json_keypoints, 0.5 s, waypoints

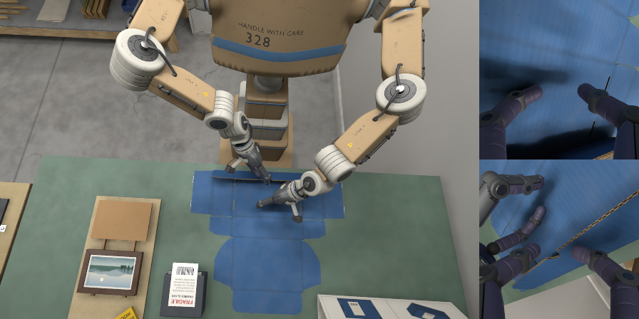R 451 -18 72, 40 42 -81, -58 -57 -58, 33, tips 0 -28 146, 0 21 145. L 533 4 29, 18 -47 -86, 29 -81 50, 37, tips 0 28 146, 0 -26 146. Base. Camera 623 -84 824, -29 -2 -96, -7 100 1
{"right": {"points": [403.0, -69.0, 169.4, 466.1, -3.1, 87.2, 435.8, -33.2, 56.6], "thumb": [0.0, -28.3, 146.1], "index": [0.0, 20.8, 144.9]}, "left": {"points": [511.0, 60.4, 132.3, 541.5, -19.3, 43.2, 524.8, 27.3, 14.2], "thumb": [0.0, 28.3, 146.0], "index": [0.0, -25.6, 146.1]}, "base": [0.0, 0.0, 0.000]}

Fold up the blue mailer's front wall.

{"right": {"points": [432.7, -48.8, 161.9, 479.4, 10.4, 64.6, 455.6, -34.3, 41.8], "thumb": [0.0, -28.4, 146.1], "index": [0.0, 24.1, 146.4]}, "left": {"points": [507.9, 62.6, 125.9, 541.8, -28.3, 43.4, 516.7, 41.4, 0.7], "thumb": [0.0, 28.5, 146.1], "index": [0.0, -53.6, 148.3]}, "base": [0.4, -0.3, 0.000]}
